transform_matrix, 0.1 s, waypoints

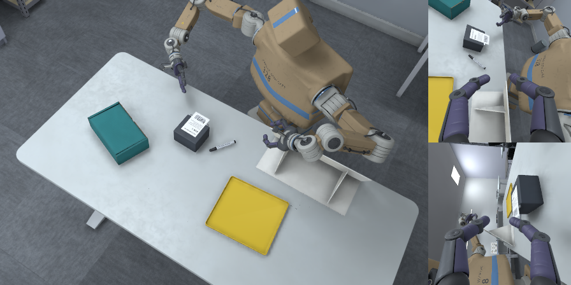R 441 -229 145, 31 95 -6, -2 -6 -100, 35, tips 0 -26 146, 0 25 147. L 355 234 315, -4 -79 -61, -79 -35 50, 35, tips 0 26 146, 0 -25 147. Base. Camera 1061 780 1602, -33 -41 -85, -83 56 5
right matrix: 0.949 -0.017 0.314 0.441 -0.315 -0.056 0.947 -0.229 0.001 -0.998 -0.059 0.145; gripper: 0.035; thumb: 0.000 -0.026 0.146; index: 0.000 0.025 0.147
left matrix: 0.609 -0.792 -0.041 0.355 -0.504 -0.346 -0.791 0.234 0.612 0.503 -0.610 0.315; gripper: 0.035; thumb: 0.000 0.026 0.146; index: 0.000 -0.025 0.147
base: 0.000 0.000 0.000

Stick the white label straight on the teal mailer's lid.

right matrix: 0.949 -0.014 0.314 0.440 -0.315 -0.057 0.947 -0.229 0.005 -0.998 -0.059 0.145; gripper: 0.034; index: 0.000 0.025 0.146
base: -0.039 0.052 0.000
